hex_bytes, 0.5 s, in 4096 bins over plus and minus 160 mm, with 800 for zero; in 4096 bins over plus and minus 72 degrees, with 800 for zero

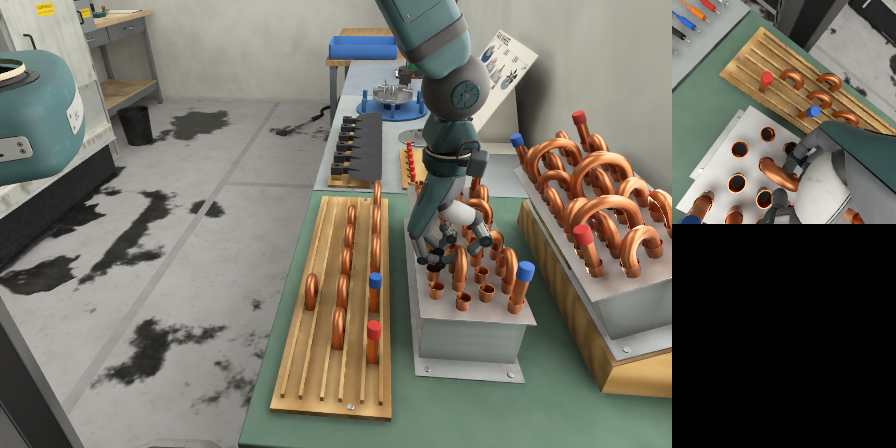R 176 364 480, 62 77 -16, -74 64 22, 10, tips 16 28 106, 19 60 105, 7 45 63. Base. Camera 468, 0 53 85, 100 1 0

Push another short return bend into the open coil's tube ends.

8068176C8800800800DD38138197F47FD81080B8007F084C800800800
